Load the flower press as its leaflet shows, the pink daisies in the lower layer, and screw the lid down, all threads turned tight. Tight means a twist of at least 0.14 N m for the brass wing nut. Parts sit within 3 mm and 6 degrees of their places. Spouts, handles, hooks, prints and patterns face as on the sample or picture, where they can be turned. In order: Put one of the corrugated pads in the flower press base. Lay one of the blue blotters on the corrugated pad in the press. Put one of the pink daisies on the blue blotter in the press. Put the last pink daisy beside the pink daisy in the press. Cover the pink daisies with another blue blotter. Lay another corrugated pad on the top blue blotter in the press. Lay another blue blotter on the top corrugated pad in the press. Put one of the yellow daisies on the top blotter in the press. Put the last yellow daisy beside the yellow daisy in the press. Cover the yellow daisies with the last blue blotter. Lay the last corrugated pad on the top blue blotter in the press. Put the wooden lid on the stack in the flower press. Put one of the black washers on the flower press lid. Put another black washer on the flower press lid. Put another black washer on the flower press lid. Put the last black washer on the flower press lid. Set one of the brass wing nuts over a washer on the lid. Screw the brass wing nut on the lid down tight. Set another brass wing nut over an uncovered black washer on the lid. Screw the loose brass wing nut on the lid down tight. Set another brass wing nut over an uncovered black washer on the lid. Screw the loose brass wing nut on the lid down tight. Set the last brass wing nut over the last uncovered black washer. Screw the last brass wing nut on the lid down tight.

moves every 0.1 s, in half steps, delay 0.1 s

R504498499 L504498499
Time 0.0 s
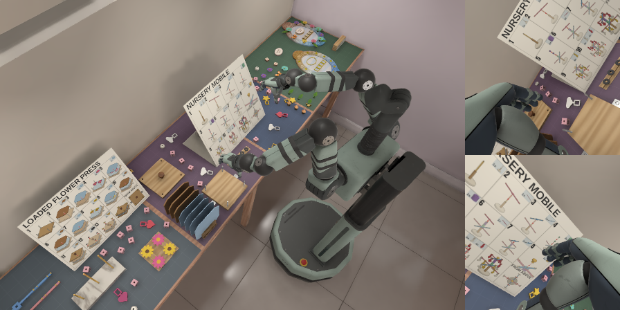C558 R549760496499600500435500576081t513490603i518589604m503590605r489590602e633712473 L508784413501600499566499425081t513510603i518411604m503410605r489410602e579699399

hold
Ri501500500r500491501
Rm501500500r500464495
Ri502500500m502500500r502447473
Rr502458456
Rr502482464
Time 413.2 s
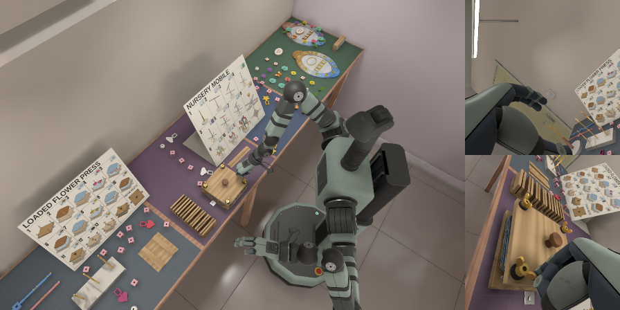C558 R524830429499600499406499466000t518537567i514543605m505537563r491533556e568722465 L518756321431572508571570494063t512499605i520423605m505423606r492466555e603777277

R529500485500490500500
R520498484500492500500
R511498488i500501500
Ri500501500
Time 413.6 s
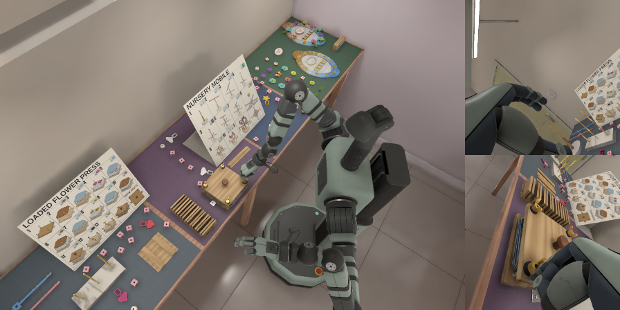C558 R528830427499600500408499461000t518537567i514541605m505537563r491533556e569721465 L518756321431571508571570494063t512499605i520423605m505423606r492466555e603778277

hold
hold
hold
R504500486498496501500
R503500474498492501500
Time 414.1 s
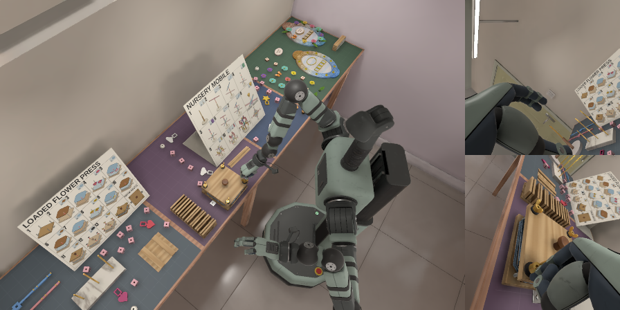C558 R528830427499600500408499461000t518537567i515540605m505537563r491533556e569721465 L518756321431571508571570494063t512499605i520423605m505423606r492466555e603778277

R496500470500490500500i499502500e490508495
R486500475500490500500i499503500e489510497
R477500486500490500500i499503500
R470500498500490500500i499506501
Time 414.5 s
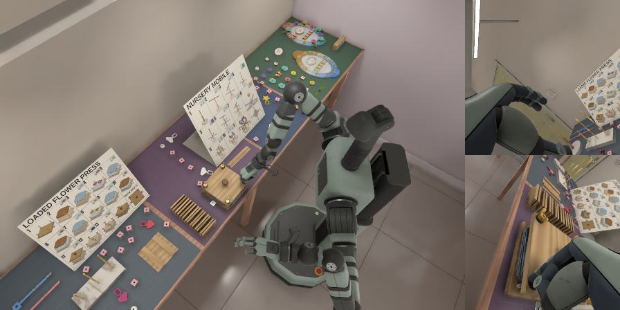C558 R528830422499600500410499456000t518537567i515538604m505537563r491533556e567722464 L518756321430571508571570494063t512499605i520423605m505423606r492466555e604778277

R472500512498492501500i499507501
R478500523498492501500i498509502
R489498532500490500500i499507501
R500498535501490502500i499507501
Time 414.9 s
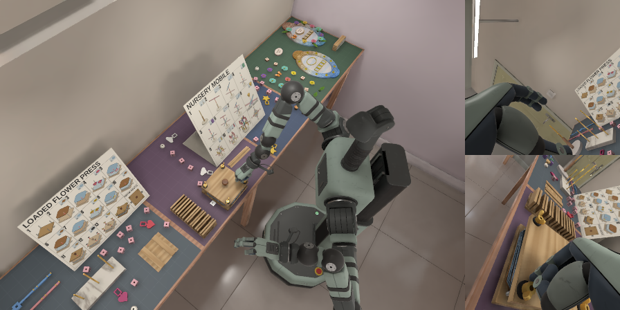C558 R522831423500600499414499449000t518537567i515539604m505537563r491533556e566724467 L518756321431571508571570494063t512499605i520423605m505423606r492466555e603777277

R511498532501492502500
R523500522500492500500i499504500
R531500512500490500500i499503500
R533498499500490500500i500502500
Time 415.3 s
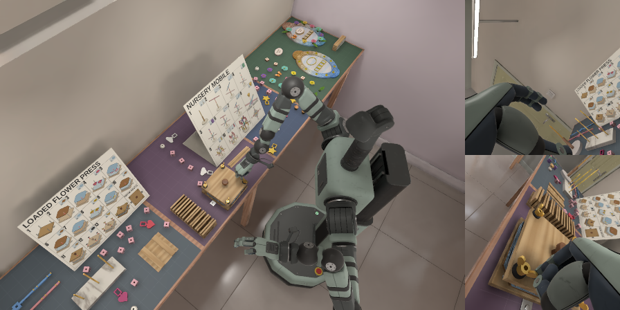C558 R523831428499600499417499444000t518537567i514545606m505537563r491533556e567724474 L518756321431572508571570494063t512499605i520423605m505423606r492466555e603777277

R529500485500490500500i500501499
R524500474499490498500i500500499
R515500465499490498500i500501499
R504500463500490500500
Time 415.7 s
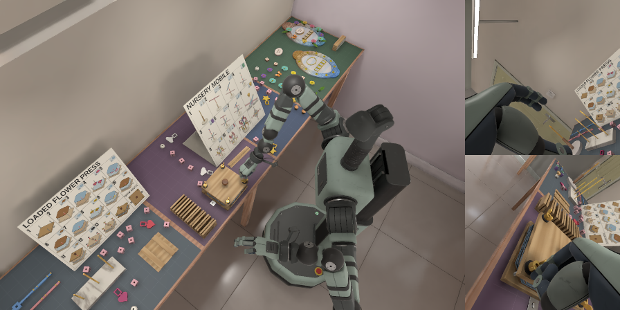C558 R528831427499600499421499438000t518537567i514542605m505537563r491533556e568723474 L518756322431571508571570494063t512499605i520423605m505423606r492466555e603778277

R488500472500490500500i499503500
R478500481498490501500i499503501
R470500496498492501500
R469500509500492500500i499505501
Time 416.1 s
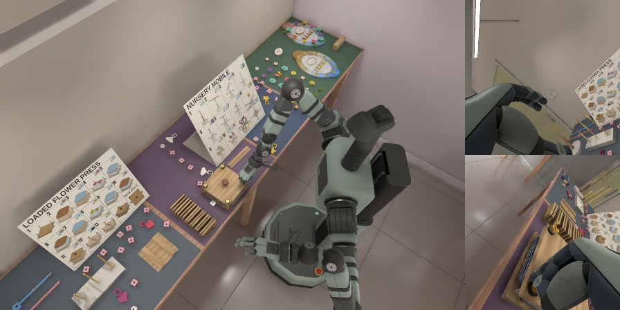C558 R526831421499600499426499432000t518537567i515539604m505537563r491533556e566725471 L518756321430571508571570494063t512499605i520423605m505423606r492466555e604778277

R475500522500490500500i499505501
R484498530500490500500
R495498535500492500500i499505501
R508500533500492500500
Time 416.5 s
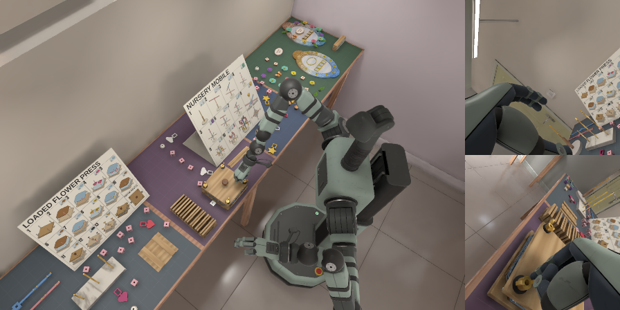C558 R521831424499600499431499428000t518537567i514541605m505537563r491533556e565727474 L518756321431571508571570494063t512499605i520423605m505423606r492466555e603777277

R522500525500492500500i500502500
R529498514500490500500
R534500503500490500500i500501499
R533500491500490500500i500501499
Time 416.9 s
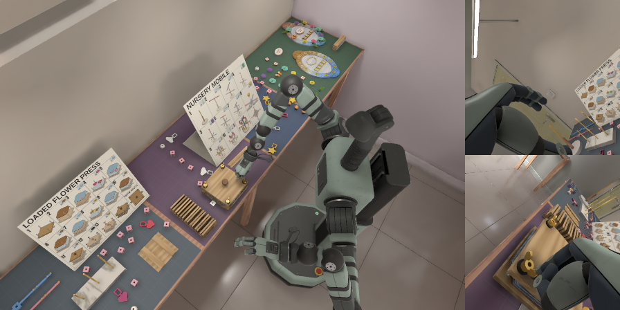C558 R524831429499600499436499423000t518537567i514543605m505537563r491533556e567726478 L518756321431572508571570494063t512499605i520423605m505423606r492466555e603778277

R527500480500490500500i500501499
R519500472500490500500i500501500
R506500469500490500500
R494500471500490500500
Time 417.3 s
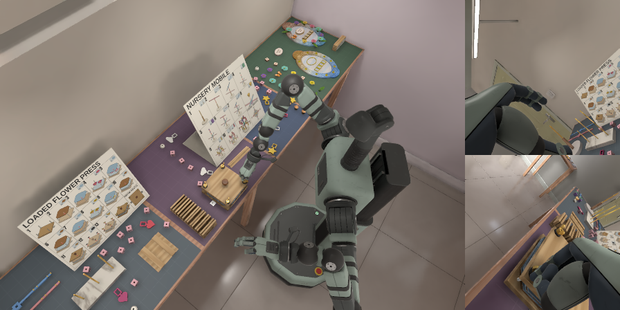C558 R528831425499600499441499419000t518537567i515539604m505537563r491533556e567726477 L518756321431571508571570494063t512499605i520423605m505423606r492466555e603778277

R482500480500490500500
R475500493498492501500i499505501
R481498499i499507501
Ri498508502
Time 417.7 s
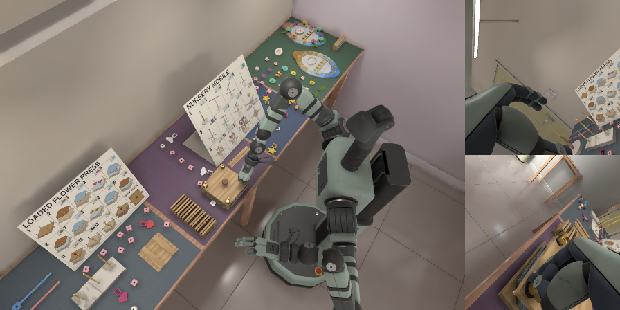C558 R526831421500600499447499415000t518537567i515536603m505537563r491533556e565727474 L518756321430571508571570494063t512499605i520423605m505423606r492466555e604778277

R490498503501500502500i498509502
Ri498510502
hold
Ri498511503
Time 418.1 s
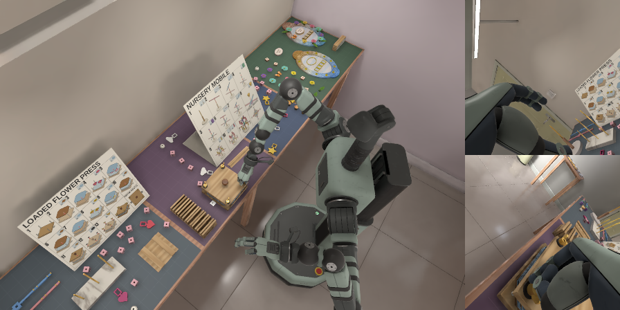C558 R526831421500600499448499414000t518536568i515536603m505537563r491533556e565728474 L518756321430571508571570494063t512499605i520423605m505423606r492466555e604777277

R487498504i498512503
R481498506i498513503
R478498509i497514503
R476498511i497515503
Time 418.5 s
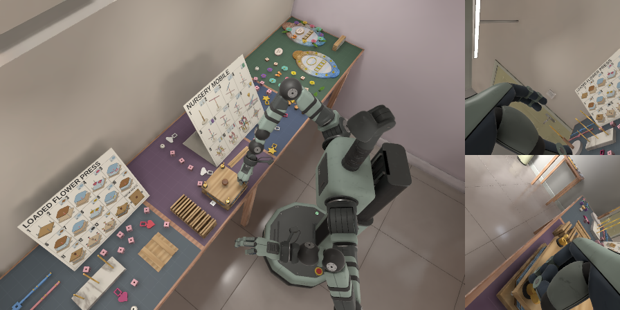C558 R526831421500600499449499414000t518537568i515536603m505537563r491533556e565728474 L519756321430571508571570494063t512499605i520423605m505423606r492466555e603778277

Ri497515503
Ri497516503
Ri497516503
Ri497516503
R480498510i497516503
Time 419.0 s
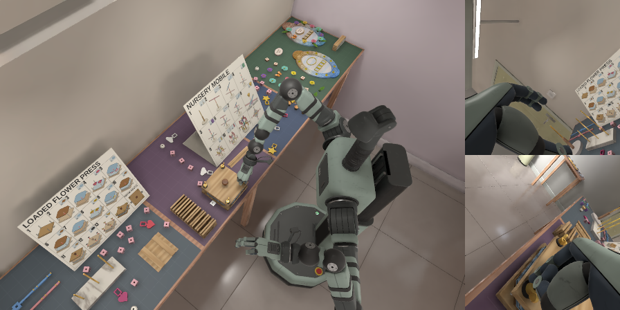C558 R525831421501600499449499414000t518537568i515537603m505537563r491533556e565728475 L519756321430571508571570494063t512499605i520423605m505423606r492466555e603777277

R493496506i497516503
R506496500501500504500i496516503
R502496499i496516503
R494496502
